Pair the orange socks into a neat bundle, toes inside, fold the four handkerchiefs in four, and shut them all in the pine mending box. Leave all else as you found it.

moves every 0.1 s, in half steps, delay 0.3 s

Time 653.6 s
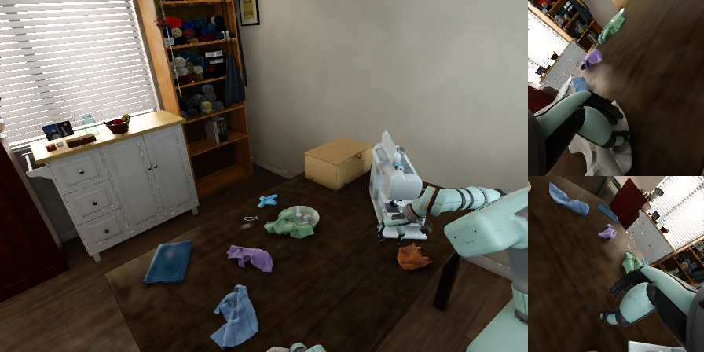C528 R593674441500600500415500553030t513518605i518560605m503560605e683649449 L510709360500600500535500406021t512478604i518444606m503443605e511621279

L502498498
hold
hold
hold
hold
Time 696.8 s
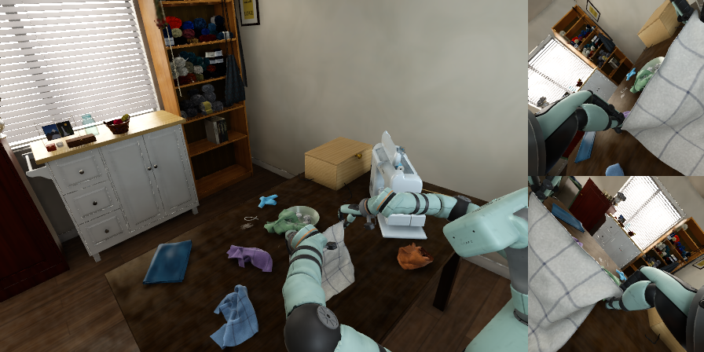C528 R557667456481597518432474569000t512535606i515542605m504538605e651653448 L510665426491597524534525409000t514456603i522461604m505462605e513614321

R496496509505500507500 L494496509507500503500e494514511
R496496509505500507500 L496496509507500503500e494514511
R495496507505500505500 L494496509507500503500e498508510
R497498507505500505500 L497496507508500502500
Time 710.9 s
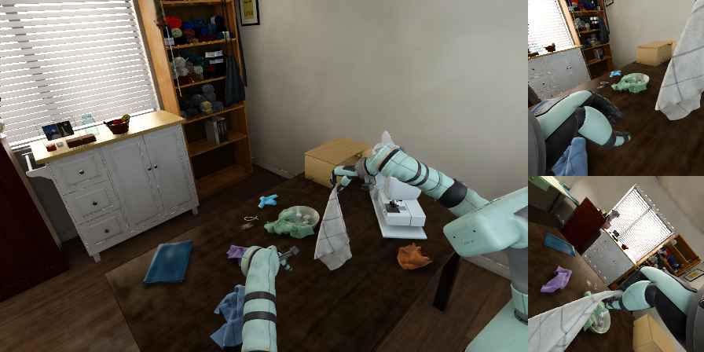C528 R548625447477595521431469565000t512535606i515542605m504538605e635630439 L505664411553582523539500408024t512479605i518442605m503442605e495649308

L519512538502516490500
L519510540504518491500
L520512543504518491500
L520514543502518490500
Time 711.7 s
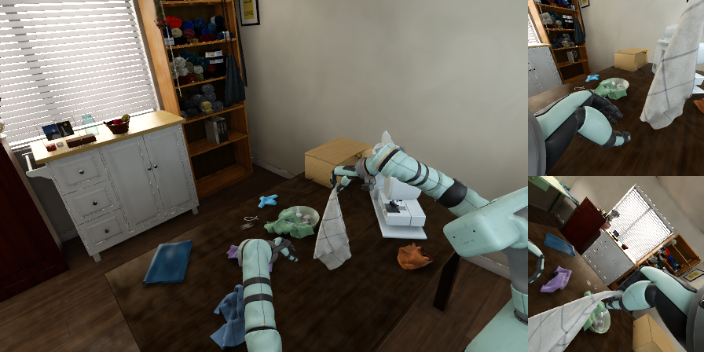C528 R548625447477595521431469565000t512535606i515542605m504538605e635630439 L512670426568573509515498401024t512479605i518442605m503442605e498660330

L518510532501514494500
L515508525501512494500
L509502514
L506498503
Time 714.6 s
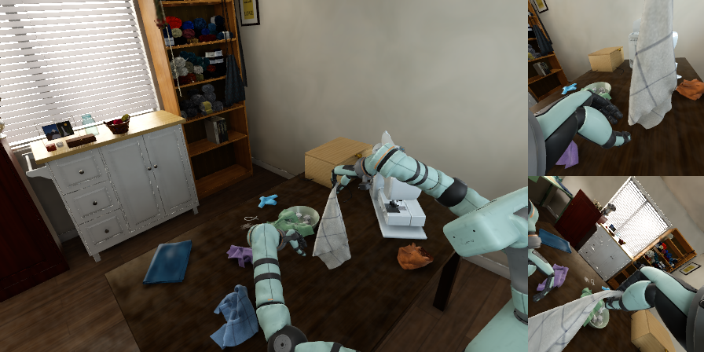C528 R548625447479595521435470570000t512535606i515542605m504537605e635628438 L521672433557582495489502401024t512479605i518442605m503442605e502660344

R504496501498506500500 L516488483504508523500
R504496501500506500500 L516488483504508523500
R504496501500506500500 L518488481503508525500
R506498501498508500500 L518486481503508525500
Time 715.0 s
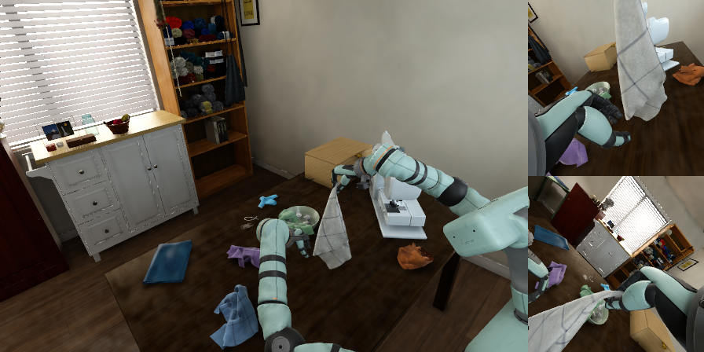C528 R549625448481596521438472573000t512535606i515542605m504537605e634627438 L523670430542591494484501401024t512479605i518442605m503442605e501657341

R506498501498508500500 L520486481506508524500
R504496501500506500500 L524488482506508524500
R504496501500506498500 L528488483506508524500
R506496501498506500500 L529486485508510522500
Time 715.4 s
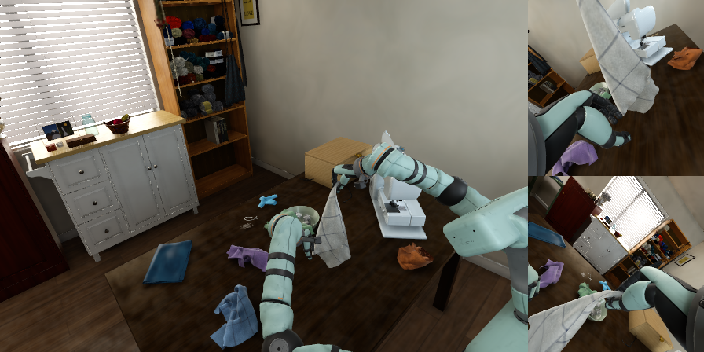C528 R549625448483596521442473576000t512535606i515542605m504537605e633626437 L525669426523597495478501402024t512479605i518442605m503442605e500654338

R504496501498506500500 L531486486508510522500
R504496501500506500500 L535486486508508524500
R504498501500506500500 L537488489508508524500
R506498501498506500500 L536490493508510524500
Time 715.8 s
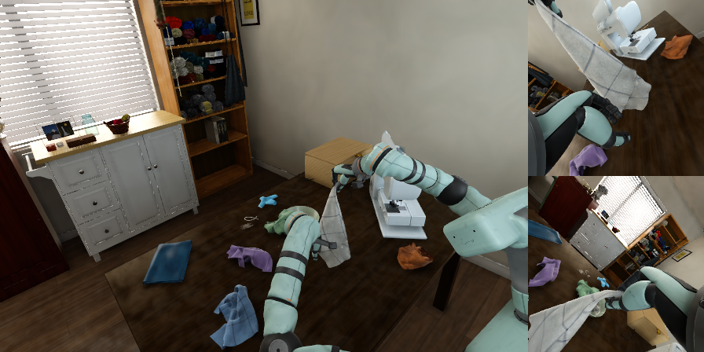C528 R549625449485596521445474579000t512535606i515542605m504537605e633625436 L530667423505600500471502404024t512479605i518442605m503442605e499651336

R504496501498506500500 L536490495506510524500
R504496501500506500500 L536492495506508522500
R504496501500506500500 L533494498508508522500
R504496501498506500500 L533494500508508522500
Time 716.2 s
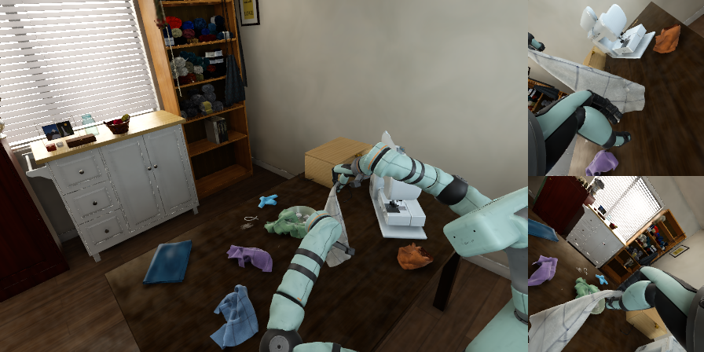C528 R550625450486597521449475582000t512535606i515542605m504537605e632624435 L537665421487599507465502407024t512479605i518442605m503442605e500649337

R506498501498508498500 L532496502506508520500
R506498501498508498500 L532498504508506520500
R504496501498508500500 L533498508508506520500
R504496501500508500500 L535498509509506518500
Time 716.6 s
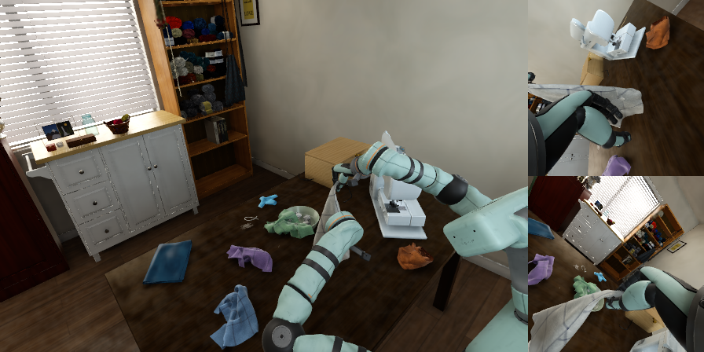C528 R550625450487597521453476585000t512535606i515542605m504537605e631623434 L543664420471595514459501409024t512479605i518442605m503442605e501646341

R506496501500508500500 L537498511509506516500
R504496501498508500500 L536498513509504516500
R504498501498508500500 L534498513509504516500
R504498501498506500500 L534498513509504516500
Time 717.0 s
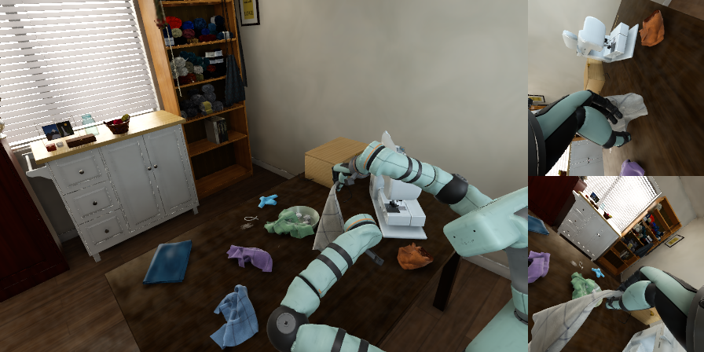C528 R550625451490597521458477588000t512535606i515542605m504537605e630622433 L550664422458588522454500411024t512479605i518442605m503442605e504645347

R504496501498506500500 L534498515507504516500
R504496499500506500500 L530498512506504513500
R504496499 L517496505505502507500
L506496501
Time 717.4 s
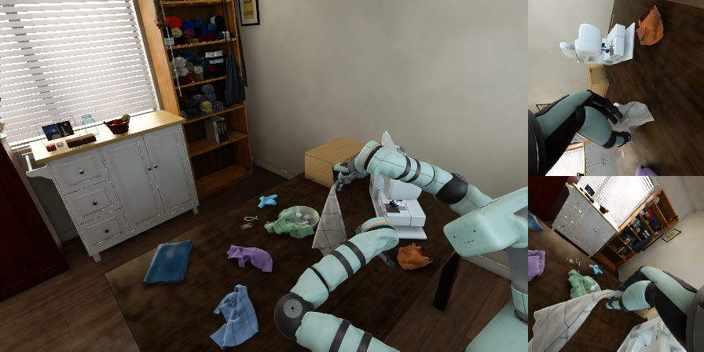C528 R551625451492598520463479590000t512535606i515542605m504537605e629621432 L557664426449581529452501413024t512479605i518442605m503442605e508644354

hold
hold
hold
hold
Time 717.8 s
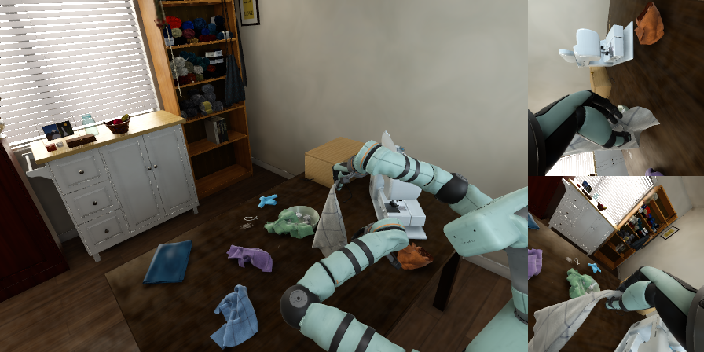C528 R551625452492598520465479591000t512535606i515542605m504537605e629620431 L560664428444576532450500413024t512479605i518442605m503442605e511644358

hold
hold
hold
hold
hold
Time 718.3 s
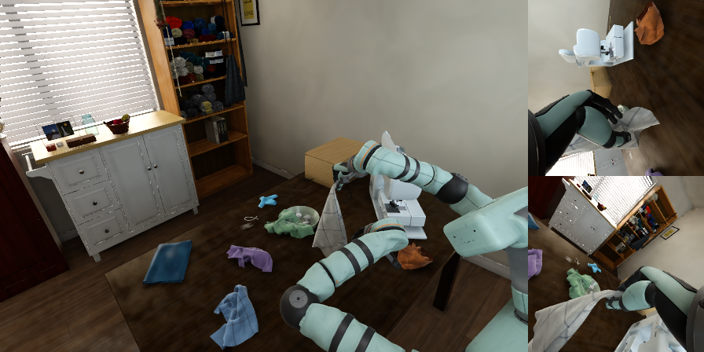C528 R551625452492598520465479591000t512535606i515542605m504537605e629620431 L560664428444577532450500413024t512479605i518442605m503442605e511644358

hold
L501488506
L499478516
L496476520
L494478521
L492482523
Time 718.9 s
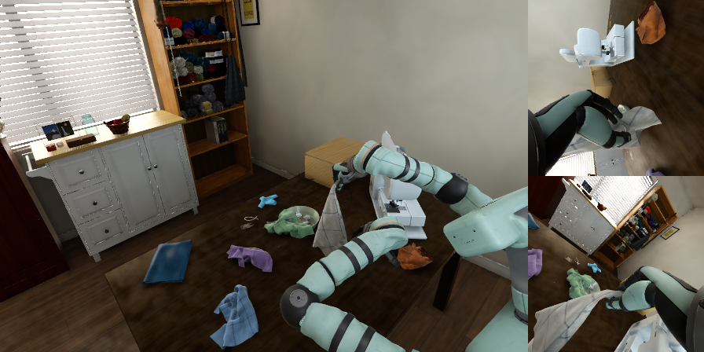C528 R551625452492598520465479591000t512535606i515542605m504537605e629620431 L560662429444577532450500413024t512479605i518442605m503442605e511644358

L490488522
L486494520
L482500517
L481508515
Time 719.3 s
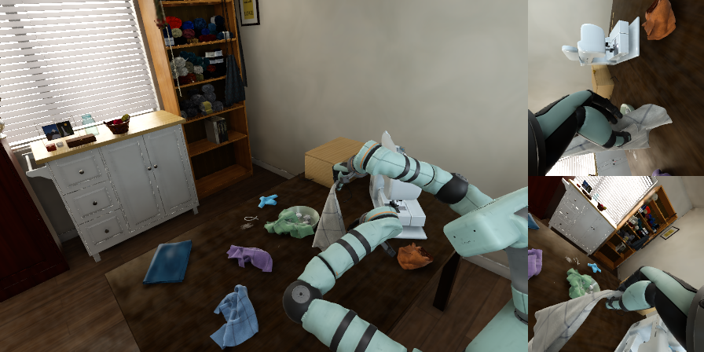C528 R551625452492598520465479591000t512535606i515542605m504537605e629620431 L558659434444577532450500413024t512479605i518442605m503442605e513642360

L480514510
L480516508
L483516505
L489508502
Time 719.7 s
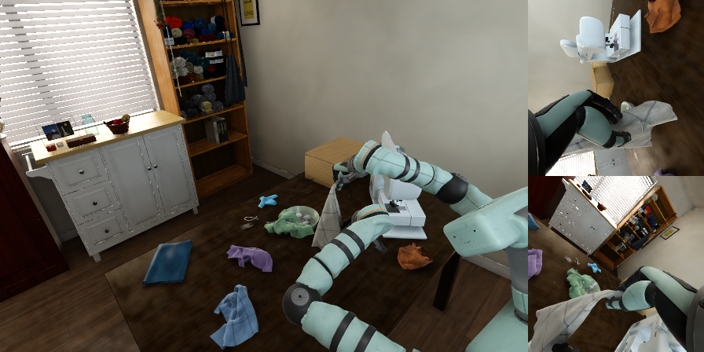C528 R551625452492598520465479591000t512535606i515542605m504537605e629620431 L554660439444577532450500413024t512479605i518442605m503442605e512645360

hold
hold
hold
hold
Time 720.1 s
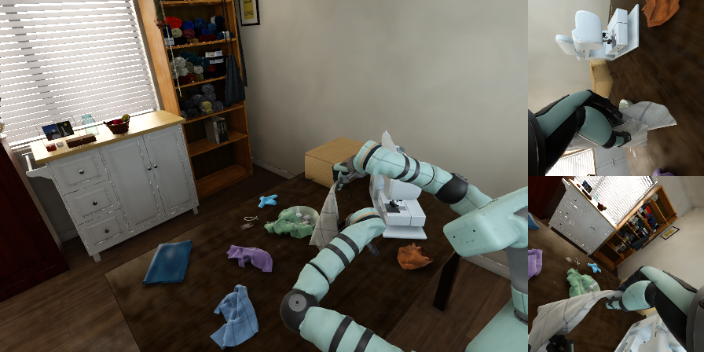C528 R551625452492598520465479591000t512535606i515542605m504537605e629620431 L550663440444577532450500413024t512479605i518442605m503442605e511648358

hold
hold
hold
hold
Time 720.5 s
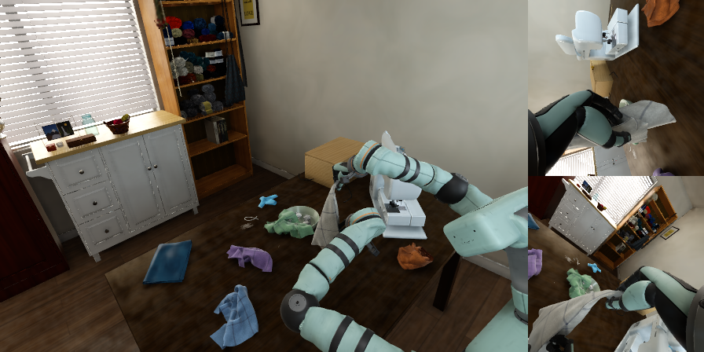C528 R551625452492598520465479591000t512535606i515542605m504537605e629620431 L550663440444577532450500413024t512479605i518442605m503442605e511648358

hold
hold
L500500500t501494500i500505500m500505500
L496502499
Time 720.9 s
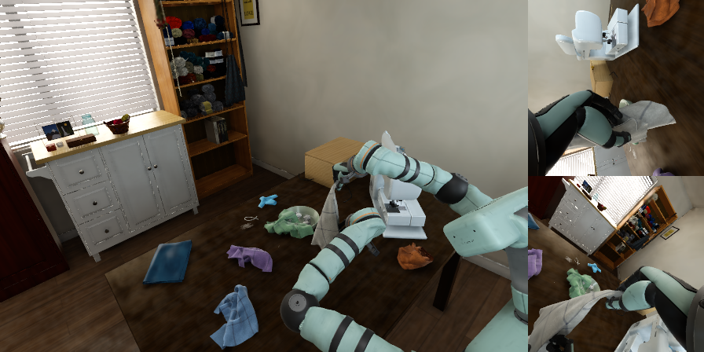C528 R551625452492598520465479591000t512535606i515542605m504537605e629620431 L550663440444577532450500413024t512479605i518442605m503442605e511648358

L494500499t500494500i500505500m500505500
L494498501t500494500i500506500m500505500
Li500505500m500505500
L500498500t501493498i500504499m500502499
Lt501487495i500508497m500505498
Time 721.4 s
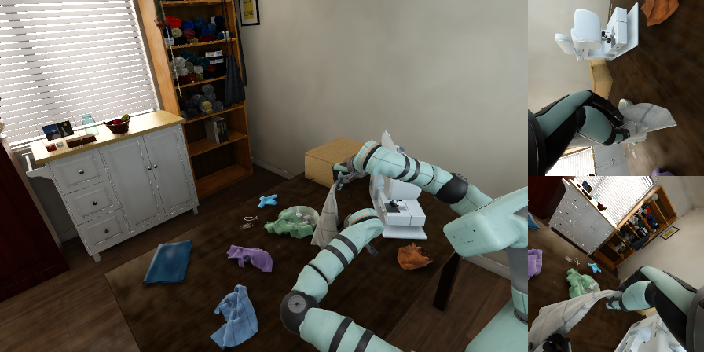C528 R551625452492598520465479591000t512535606i515542605m504537605e629620431 L549664440444577532450500413014t513474605i518447605m503447605e511649358

L502498498t501485494i499510496m500505498
L505500497t501488495
L505502495
L507506495
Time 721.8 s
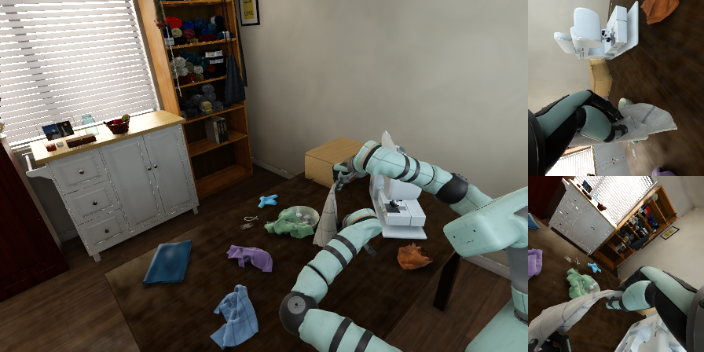C528 R551625452492598520465479591000t512535606i515542605m504537605e629620431 L548664441444577532450500413000t513465603i518453604m503452604e510649358

L509508496t501490496
L509510496t501491497i500507498
L507510495t501492497i500506498
L507510495t501493498m500501500
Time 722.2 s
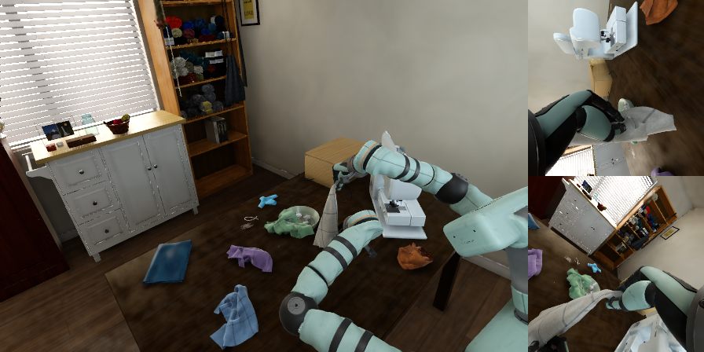C528 R551625452492598520465479591000t512535606i515542605m504537605e629620431 L549665440444576532450500413000t513464603i517454604m503455604e510650357

L507508495t501495498i500504498
L507506495t501497499i500503499m500500501
L507506495t500499500i500502500
Lt500500501m500499500
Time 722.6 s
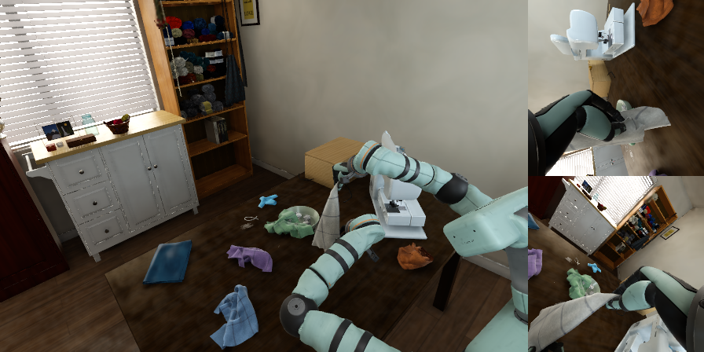C528 R551625452492598520465479591000t512535606i515542605m504537605e629620431 L551668439444577532450500413000t513464603i517454605m503455604e510651358

Lt500501501i500501500
hold
hold
hold
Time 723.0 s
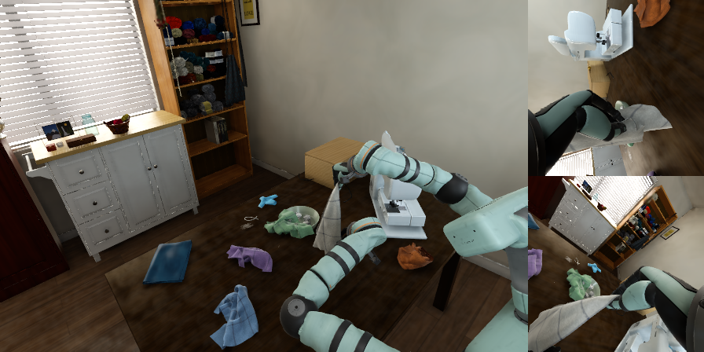C528 R551625452492598520465479591000t512535606i515542605m504537605e629620431 L551670439444577532450500413000t513465604i517454605m503454605e510652358

hold
Lt500501500m500500501
hold
hold
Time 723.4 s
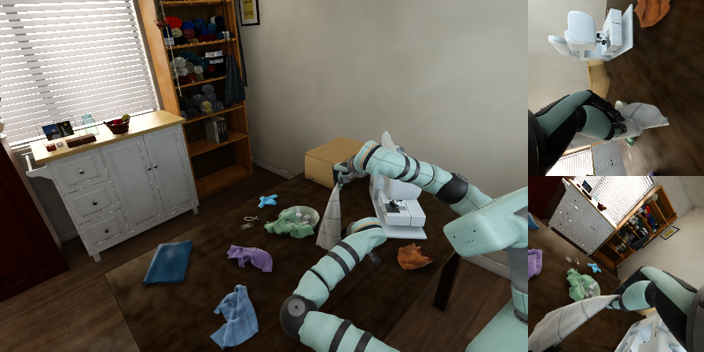C528 R551625452492598520465479591000t512535606i515542605m504537605e629620431 L551670439444577532450500413000t513465604i517454605m503453604e510652358

hold
hold
hold
hold
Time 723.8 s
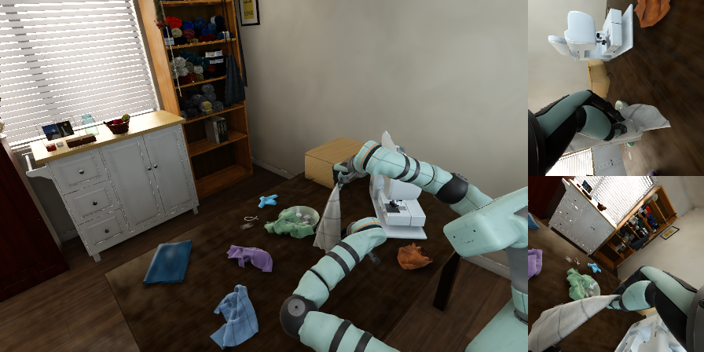C528 R551625452492598520465479591000t512535606i515542605m504537605e629620431 L551670439444577532450500413000t512466604i517454605m503453605e510652358

hold
hold
hold
hold
